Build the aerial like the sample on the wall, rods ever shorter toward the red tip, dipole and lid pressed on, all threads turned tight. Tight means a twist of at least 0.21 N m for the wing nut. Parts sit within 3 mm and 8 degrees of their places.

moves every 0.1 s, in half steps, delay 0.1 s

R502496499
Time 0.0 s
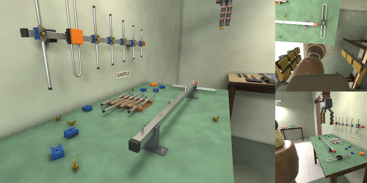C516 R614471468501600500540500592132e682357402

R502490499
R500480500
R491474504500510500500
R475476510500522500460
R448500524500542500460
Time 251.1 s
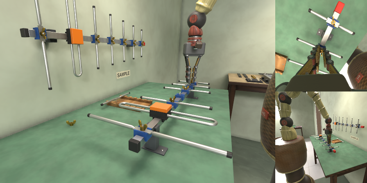C516 R566536437500600500600500492009e612381399

hold
hold
hold
hold
hold
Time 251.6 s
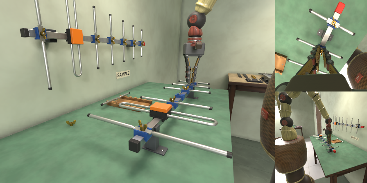C516 R566536438500600500600500495009e612381399

hold
hold
R500498500
R500500500
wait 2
R500498498
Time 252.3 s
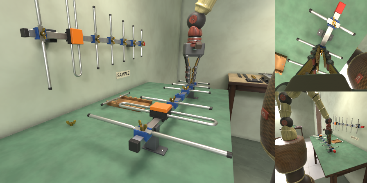C516 R566537438500600500600500495009e612381399

R501498496
hold
R503498497
R504498499
hold
R502496500
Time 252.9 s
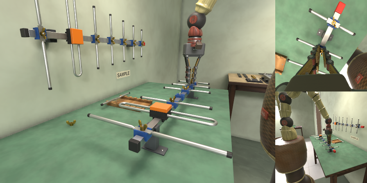C516 R566537438500600500600500495009e612381399

R500496498
R500498498
R500502498
R500504498
R502506499
R502506499
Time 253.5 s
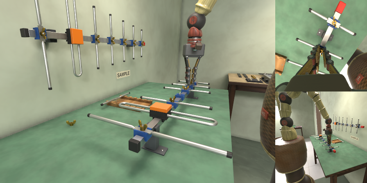C516 R566538438500600500600500495009e611381400

hold
hold
R500498498500546502500
R500498500500594502500
R500496500500612502500
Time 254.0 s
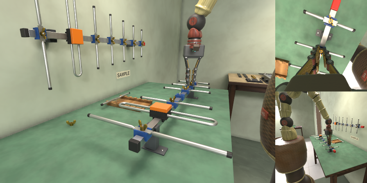C516 R566539438500600500596500473009e611382400

R498496500500608502511
R498496500500582502500
R498496501500554502500
R500496502500540502500
R502498500500538500500
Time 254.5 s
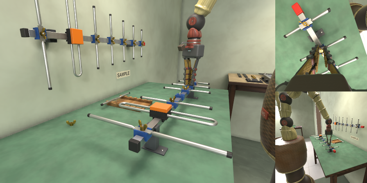C516 R565539438500600500552500414017e610382400

R502498499500538500500
R500496498500534500500
R502496499500522500500
hold
R514494503
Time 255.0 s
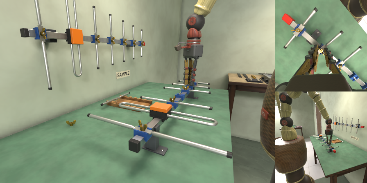C516 R565539438500600500526500403020e610382400

R525492506
R531490508
R531490510
R525490508
R515494504
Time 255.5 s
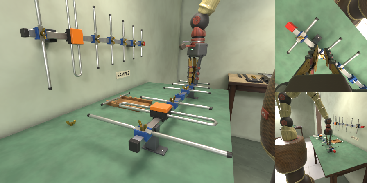C516 R572537440500600500526500404020e614380401

R508496500
hold
hold
R502496500500500500480
R500496500
hold
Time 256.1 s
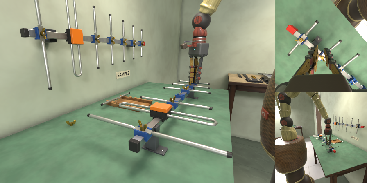C516 R573537441500600500526500404020e615380401

hold
hold
hold
hold
hold
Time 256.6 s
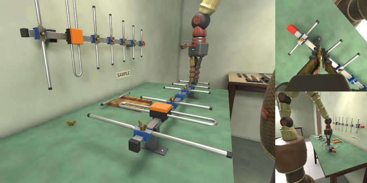C516 R573537441500600500526500404000e615380401

hold
hold
R507498489500494500500
R509500480500486500500
R502500468500478500500
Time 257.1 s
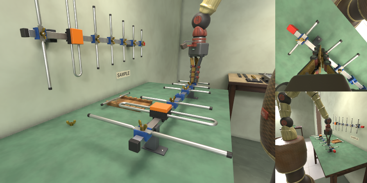C516 R573537440500600500528500404000e615380400

R488502460498472500500
R456500462500470500500
R434498469500472500500
R436498477500472502500
R457498491500472502500
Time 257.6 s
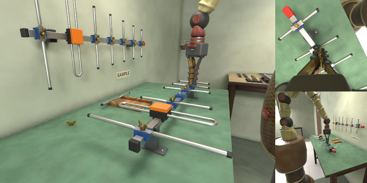C516 R565537432500600500549500413000e611380397

R476496521500474502500
R490494549500474502500
R509496562500474502500
R528498561500474500500
R544498546500474500500
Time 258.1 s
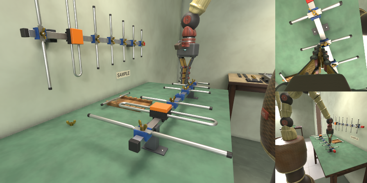C516 R559538438500600500569500428000e608383400

R554496530502474500500
R561498505502474500500
R553496487502474500500
R531496469500474498500
R507498456500472498500
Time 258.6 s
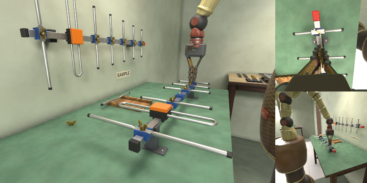C516 R572537445499600500584501446000e615381403

R480498441500472498500
R465498433500474498500
R463496441500474500500
R473496462498474501500
R470496496498474501500
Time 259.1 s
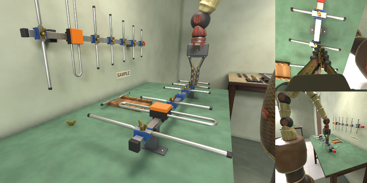C516 R568538431500600501595500469000e612380396

R462498529500474500500
R466498553500474500500
R482498563500474502500
R504496563500474502500
R524494558501474502500
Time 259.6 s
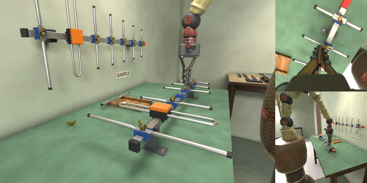C516 R560538438500600499600500493000e608383400

R543496542502474500500
R550498521502474500500
R543498494500474498500
R532498471500474498500
R521498443502474499500
